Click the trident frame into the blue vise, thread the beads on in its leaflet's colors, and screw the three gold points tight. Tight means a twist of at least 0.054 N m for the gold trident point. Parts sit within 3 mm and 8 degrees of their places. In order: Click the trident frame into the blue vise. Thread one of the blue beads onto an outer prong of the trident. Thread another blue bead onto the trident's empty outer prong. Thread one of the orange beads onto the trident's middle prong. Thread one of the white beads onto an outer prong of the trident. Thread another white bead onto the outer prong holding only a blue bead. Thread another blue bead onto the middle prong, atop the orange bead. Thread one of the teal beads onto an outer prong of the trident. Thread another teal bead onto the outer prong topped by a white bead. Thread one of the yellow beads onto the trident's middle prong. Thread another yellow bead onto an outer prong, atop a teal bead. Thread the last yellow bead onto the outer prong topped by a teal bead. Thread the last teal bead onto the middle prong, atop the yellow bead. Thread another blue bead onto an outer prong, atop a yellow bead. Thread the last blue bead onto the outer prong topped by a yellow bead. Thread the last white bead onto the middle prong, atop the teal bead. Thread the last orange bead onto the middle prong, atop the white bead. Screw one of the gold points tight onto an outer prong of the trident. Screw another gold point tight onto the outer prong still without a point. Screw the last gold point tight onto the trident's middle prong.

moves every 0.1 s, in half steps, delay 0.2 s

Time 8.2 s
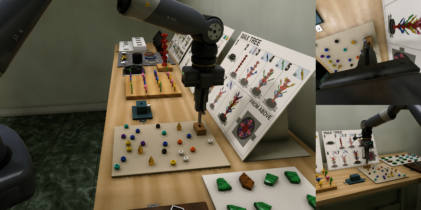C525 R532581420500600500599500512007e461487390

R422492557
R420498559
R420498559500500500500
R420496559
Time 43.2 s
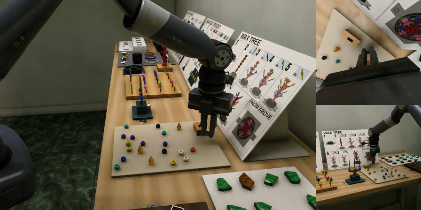C525 R535595406501600501588499453012e467492384

R433450573
R433452571
R433452573
R435452573
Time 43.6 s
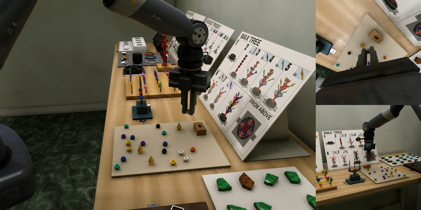C525 R521584421501600501588499453012e457483390

R437452570
R437450570
R437452570
R435452573
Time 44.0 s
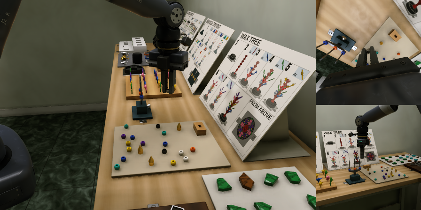C525 R507574437501600501588499453012e446476395

R435460573
R435466575500500500500
R442488562
R454508548
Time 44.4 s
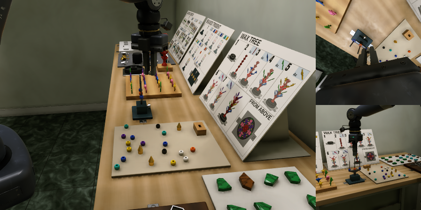C525 R493564454501600501588499453012e437472400

R473520527
R490522510
R498514500
hold
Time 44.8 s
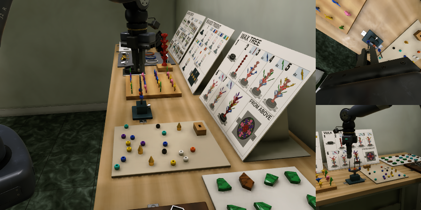C525 R484566463501600500588499453012e433473405

hold
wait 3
R502500496
hold
hold
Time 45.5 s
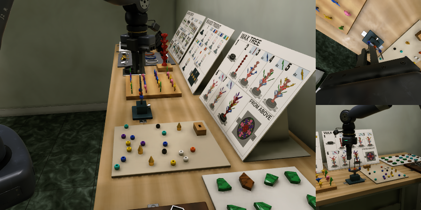C525 R484568463501600501588500453012e433473405

hold
R500504498
R500510498
R500518498
R500524498
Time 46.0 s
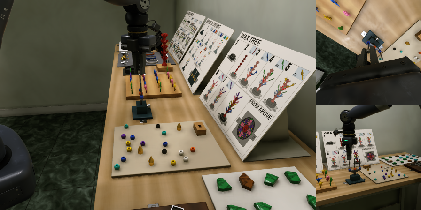C525 R485568463501600501588500453012e434474405

R498540498
R500552498
R500546498
R500530496500500500512
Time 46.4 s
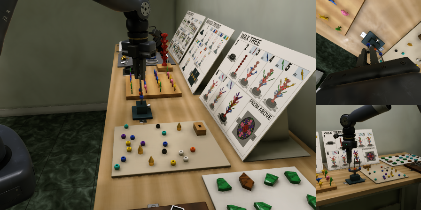C525 R485574463501600501588500453012e435476407

R498514496
hold
hold
hold
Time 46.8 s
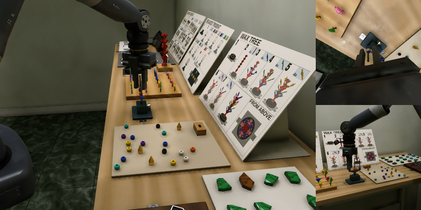C525 R485582463501600500588500453024e437478409

hold
R500486498
R500468498
R500442498
R502424494
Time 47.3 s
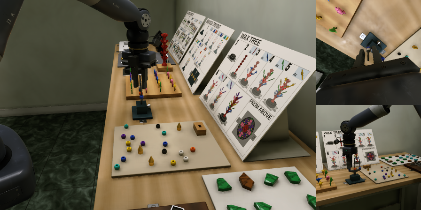C525 R485580463501600500588499453024e437478409

R511422470500498500500
R522438443500496500500
R531478421500496500500
R536514407500494500500
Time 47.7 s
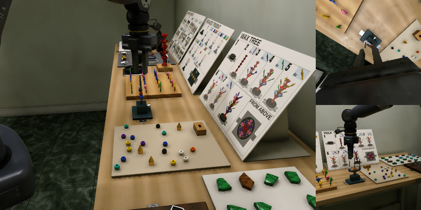C525 R486565459501600501589499454024e434473404

R538534402500494500500
R538538404500494500500
R536542407500494500500
R536542407500494500500
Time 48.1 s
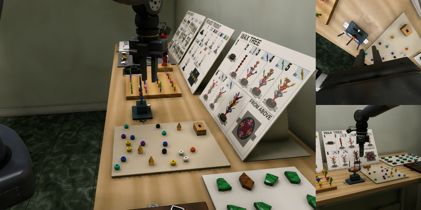C525 R495569439501600501591500458024e435469394

R536542405498494500500
R536542407498494500500
R538542406500494500500
R536542407500496498500
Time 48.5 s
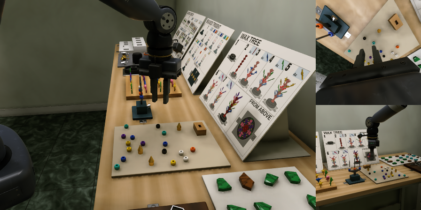C525 R503578419501600501593500462024e442470388

R536540409500496498500
R535540413500494500500
R529540427
R520538447498496498500
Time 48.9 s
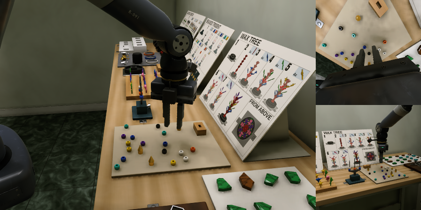C525 R512588398501600501594500466024e450473380

R511532472
R502526492
R498516498500500500500
hold
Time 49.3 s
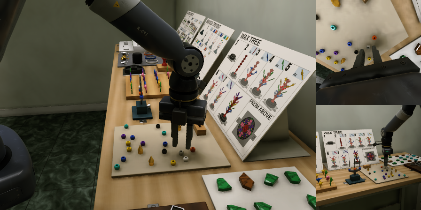C525 R516596389501600500595499468024e456477376

R500498500
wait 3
R498498500
hold
hold
R498508500
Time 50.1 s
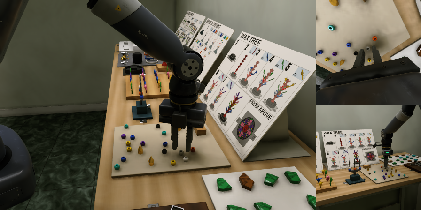C525 R516597389501600500595499468024e457479376

R498518500
R498520500
R498518500
hold
hold
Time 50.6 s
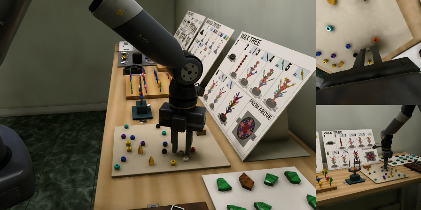C525 R516600389501600500595499468024e459480376

R498498498500500500476
hold
hold
hold
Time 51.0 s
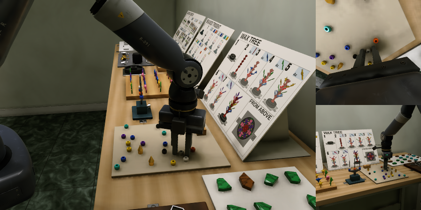C525 R516601389501600500595499468018e459481377

hold
hold
R500488500
R498476504
R489464520500502500500
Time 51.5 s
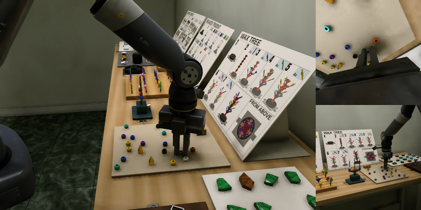C525 R515601389501600500595499468012e459481377

R478456541500504500500
R468452561500506500500
R461454572500506500500
R459454578500506500500
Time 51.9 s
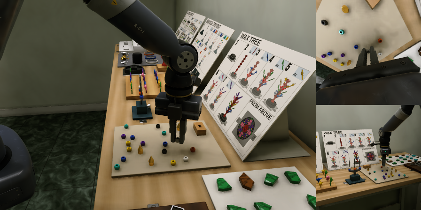C525 R513593396501600500594499466012e455477378

R459454578500506500500
R459454580502506500500
R459456578502506502500
R461454578500506502500
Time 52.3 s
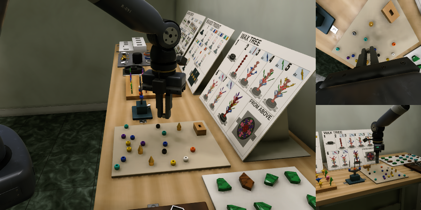C525 R504583413501600500592499462012e445471385

R461454578500506500500
R461456578500506500500
R461458576502506500500
R463464571502506500500
